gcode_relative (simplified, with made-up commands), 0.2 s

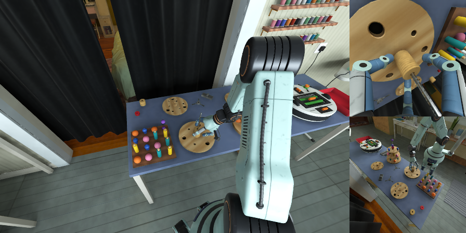R 394 -204 69, 39 36 -85, 62 58 53, 69, tips 0 -42 146, 37 21 147, -37 21 147. Base. Camera 41 170 745, 58 -34 -74, -51 -86 0

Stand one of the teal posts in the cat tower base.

G91 G1 X0.3 Y0.3 Z27.0 A-0.5 B0.6 C0.0 S67.6
M100 (index) -1.3 -1.1 -0.1
